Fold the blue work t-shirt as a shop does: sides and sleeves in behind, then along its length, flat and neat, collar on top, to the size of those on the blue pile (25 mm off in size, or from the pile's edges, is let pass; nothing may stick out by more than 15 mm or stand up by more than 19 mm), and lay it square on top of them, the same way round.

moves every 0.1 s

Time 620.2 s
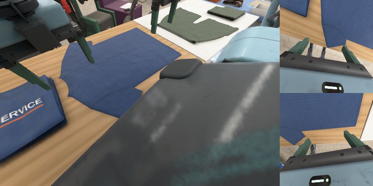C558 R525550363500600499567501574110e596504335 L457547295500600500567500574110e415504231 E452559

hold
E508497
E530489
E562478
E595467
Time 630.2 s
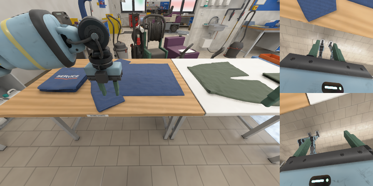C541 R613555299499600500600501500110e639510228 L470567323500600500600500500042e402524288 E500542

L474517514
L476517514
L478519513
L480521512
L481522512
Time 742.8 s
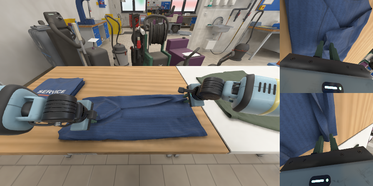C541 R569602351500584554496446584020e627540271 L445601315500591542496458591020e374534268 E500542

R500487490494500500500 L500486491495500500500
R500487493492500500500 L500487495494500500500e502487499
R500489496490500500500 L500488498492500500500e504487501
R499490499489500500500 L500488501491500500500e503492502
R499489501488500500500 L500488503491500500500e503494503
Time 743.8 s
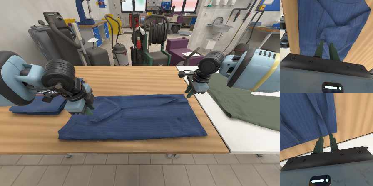C541 R569591351500598520496480598020e617533279 L445589318500599515496485599020e378526271 E500542

R499498509494500500500 L499498513495500500500
R500499505496500500500 L499499508
hold
L500500500
hold
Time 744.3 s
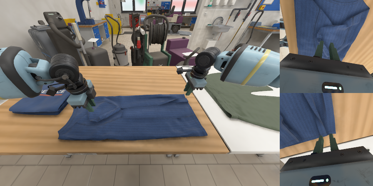C541 R568591353500599513496487599020e613533282 L445588321500599510496490599020e380526273 E500542

R500500501500500500491 L500500500500500500491
R499500503499500500500e497497502 L501500502499497500500
R499500504498500500495e494498504 L501500505498494500500
R499501505497500500500e492499506 L501501506498493499496
R499503506497500500500 L501502506498491499500
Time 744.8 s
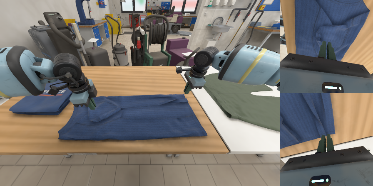C541 R568591354500599511496489599005e611533284 L445588323500600508489492599005e382526275 E500542

R498502507497500500500 L502502507497490499500
R499504506496500500500 L503503508497489499500
R499506506495500500500 L503505508497489499500
R499506506495500500500 L503505507497488499500
R499507505496500499500 L503506507497488499500
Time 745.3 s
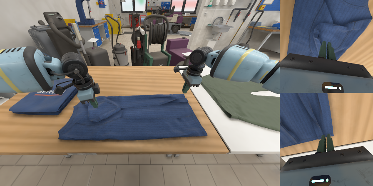C541 R567593358499600503496497600005e604535288 L447590327500600503469498595005e386527278 E500542

R500508504496500499500 L504507507497488499500
R499509502496500500500 L504508506497488499500
R499509501496501500500 L504509506497488499500e508500506
R500510501497500500500 L504510505497488499500e507503506
R501511502498500500500 L504510505497489499500e506504505
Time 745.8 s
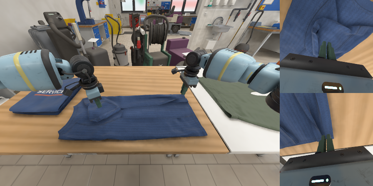C541 R567599359500600495496505600005e599538291 L449595331502600497448504585005e390529282 E500542

R500513501 L504514504498492499500
R500515500 L503517504499496499500
R500513501 L503520503
R500512500 L502522502500499500500
R500507500 L501514501
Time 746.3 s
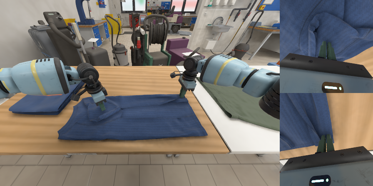C541 R567605359500600494497506600005e598541292 L450604332504600495441506580005e392533284 E500542

hold
L501500500500501500497
R500500500500500500497
L500500500500500500505
R500500500500500500506 L499500500500500500507
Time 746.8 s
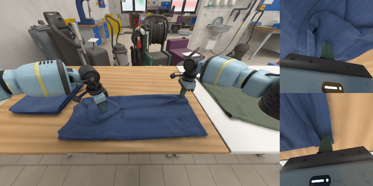C541 R567606359500600494497506600000e598542292 L451605332503600495441506581003e392534285 E500542

hold
L500500500
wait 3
R500501500 L500501500
R500502500 L500502500
R500503500 L500503500
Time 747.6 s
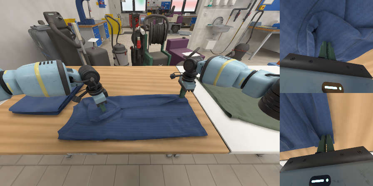C541 R567606359500600495497505600004e598542292 L451606332504600495441506581004e392534285 E500542

R500503500500500500497 L500503500
R500503500
R500502500500500500507 L500502500
R500502500
R500503500 L500502500
hold
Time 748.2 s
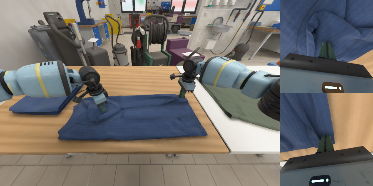C541 R567607359500600495497505600004e598542292 L451606332504600495441506581004e392534285 E500542

hold
L500502500
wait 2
R500502496500500500540 L503502496500500500540
R501502488500500500540 L508502490500500500540
R501501483499500500540 L510501486500500500540
R501501484499500500540 L509501488500500500540
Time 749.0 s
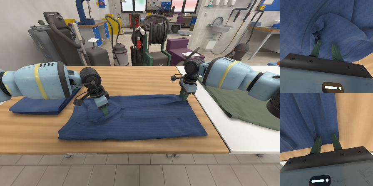C541 R567607355500600495497505600041e602542290 L453606328503600496441505581042e392534285 E500542

R500502486499500500540 L508501489499500500540
R500501487500500500538 L508501490499500500540
R500502489 L507501492
R501502494 L505502494
R500502497 L502502497
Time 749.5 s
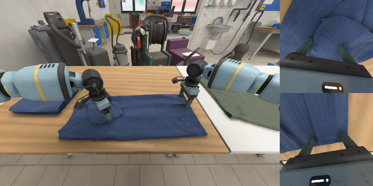C541 R567606349500600495497505600086e608541287 L457606324503600495441505581090e393533285 E500542

L501502498
hold
R501503499
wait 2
R501494499499500500514 L500492499499500499510
R500486499 L500482499
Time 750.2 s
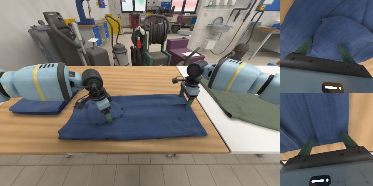C541 R567606349500600495496505600095e608541286 L457605324503600495441506581090e392533284 E500542

R500482500 L500481499500501500500
R499484500499501500500 L500486500500503500500
R499489501499504500500 L501491501500507500500
R499494501500507499500 L500494502500509500500
R498496501500508499500 L500495502501510500500
